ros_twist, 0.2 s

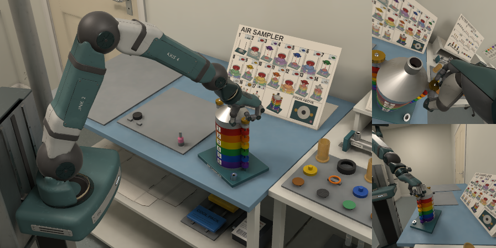R 476 378 201, -5 7 -100, 83 56 -1, 19, tips 16 23 106, 17 70 108, 6 44 74. Base. Camera 658 -908 1085, -23 80 -56, 97 24 -6

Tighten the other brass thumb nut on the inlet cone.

twist: {linear: {x: 0.000, y: -0.004, z: -0.002}, angular: {x: -0.30, y: -0.23, z: 0.56}}
gripper: {position: 0.019}
thumb: {thumb_x: 0.000, thumb_y: 0.000, thumb_z: 0.000}
index: {index_x: 0.000, index_y: 0.000, index_z: 0.000}
middle: {middle_x: 0.000, middle_y: 0.000, middle_z: 0.000}
cmd_vel: {linear: {x: 0.000, y: 0.000}, angular: {z: 0.00}}
